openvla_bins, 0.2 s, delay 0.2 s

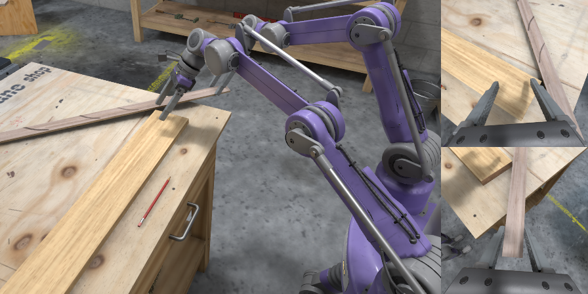R -18 -208 1234, -53 76 39, -41 -63 67, 42. L -181 -117 1070, -56 70 44, -27 -65 71, 70. Camera 708, 6 -75 -66

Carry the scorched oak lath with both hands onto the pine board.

137 142 109 126 133 131 103 128 128 128 128 128 128 223
